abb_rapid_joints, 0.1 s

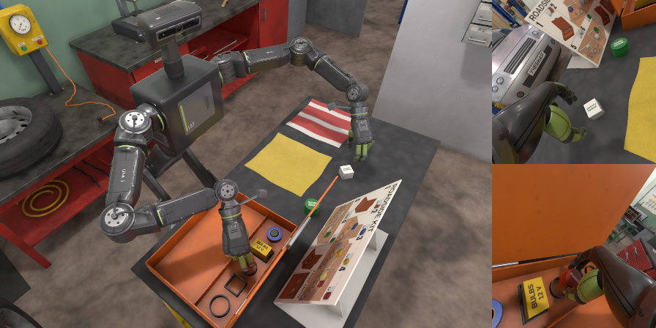R joints 71 52 -79 114 -147 96 -74, 519 -275 85, 18 0 -98, 69 -71 13, 34, tips 15 21 125, 24 68 126, 6 70 125, -10 43 56, -22 42 51. L joints 99 51 -112 70 123 -46 -37, 602 301 106, 0 -1 -100, -73 69 0, 58, tips 15 -10 124, 23 -83 125, 7 -83 126, -10 -40 66, -22 -39 60. Torso joints 394. Base. Camera 794 -573 932, -44 52 -73, 80 60 -5
T_ROB_R: MoveAbsJ [70.6,52.1,-79.4,114.2,-147.4,96.4,-74.0], vmax, fine, tool0;
T_ROB_R: g_MoveTo 33.7;
T_ROB_R: Set_thumb [15.3,20.6,124.5];
T_ROB_R: Set_index [24.2,68.2,125.6];
T_ROB_R: Set_middle [5.6,70.5,125.4];
T_ROB_R: Set_ring [-10.0,42.8,55.9];
T_ROB_R: Set_little [-22.0,41.9,50.7];
T_ROB_L: MoveAbsJ [99.5,50.5,-112.5,70.2,123.1,-45.9,-36.9], vmax, fine, tool0;
T_ROB_L: g_MoveTo 58.5;
T_ROB_L: Set_thumb [15.1,-9.9,124.4];
T_ROB_L: Set_index [23.3,-83.3,125.2];
T_ROB_L: Set_middle [6.6,-83.4,125.6];
T_ROB_L: Set_ring [-10.2,-39.9,66.3];
T_ROB_L: Set_little [-21.6,-39.3,59.9];
Set_torso [393.6];
Set_base [0.0,0.0,0.0];

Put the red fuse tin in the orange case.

T_ROB_R: MoveAbsJ [69.5,51.4,-79.9,113.1,-148.1,95.6,-73.0], vmax, fine, tool0;
T_ROB_R: g_MoveTo 18.6;
T_ROB_R: Set_thumb [17.4,46.7,117.5];
T_ROB_R: Set_index [22.6,56.5,122.4];
T_ROB_R: Set_middle [5.6,57.2,120.9];
T_ROB_R: Set_ring [-10.1,43.0,55.8];
T_ROB_R: Set_little [-21.4,41.5,51.0];
T_ROB_L: MoveAbsJ [99.4,50.4,-112.5,70.1,123.2,-45.9,-36.9], vmax, fine, tool0;
T_ROB_L: Set_thumb [15.2,-9.7,124.3];
T_ROB_L: Set_index [23.2,-83.4,125.2];
T_ROB_L: Set_middle [6.6,-83.6,125.6];
T_ROB_L: Set_little [-21.4,-39.5,59.9];
